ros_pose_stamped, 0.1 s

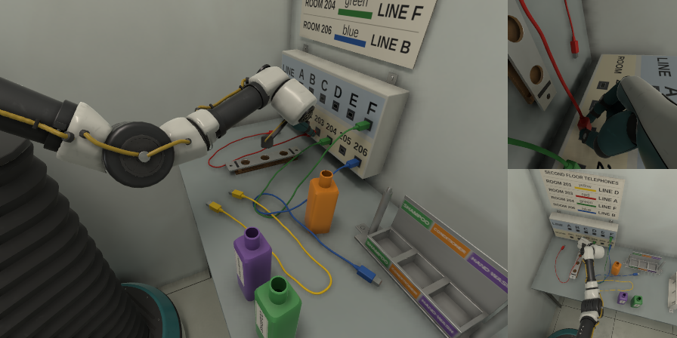R 672 -428 94, 62 -35 -70, 52 85 3, 3, tips 16 33 124, 16 57 126, 6 45 63, -10 43 56, -22 42 51. Base. Camera 54 -666 442, 65 46 -60, 56 -83 -2
pose: {position: {x: 0.6722, y: -0.4284, z: 0.0943}, orientation: {x: 0.255, y: 0.887, z: -0.092, w: 0.374}}
gripper: {position: 0.0031}
thumb: {thumb_x: 0.0160, thumb_y: 0.0332, thumb_z: 0.1240}
index: {index_x: 0.0160, index_y: 0.0574, index_z: 0.1258}
middle: {middle_x: 0.0063, middle_y: 0.0452, middle_z: 0.0626}
ring: {ring_x: -0.0102, ring_y: 0.0429, ring_z: 0.0561}
little: {little_x: -0.0220, little_y: 0.0419, little_z: 0.0509}
base: {forward: 0.0000, left: 0.0000, turn_left: 0.000}

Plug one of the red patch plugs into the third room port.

pose: {position: {x: 0.6761, y: -0.4312, z: 0.0944}, orientation: {x: 0.255, y: 0.887, z: -0.093, w: 0.375}}
gripper: {position: 0.0000}
thumb: {thumb_x: 0.0210, thumb_y: 0.0641, thumb_z: 0.1099}
index: {index_x: 0.0219, index_y: 0.0268, index_z: 0.1101}
middle: {middle_x: 0.0062, middle_y: 0.0451, middle_z: 0.0624}
ring: {ring_x: -0.0106, ring_y: 0.0424, ring_z: 0.0559}
little: {little_x: -0.0214, little_y: 0.0411, little_z: 0.0513}
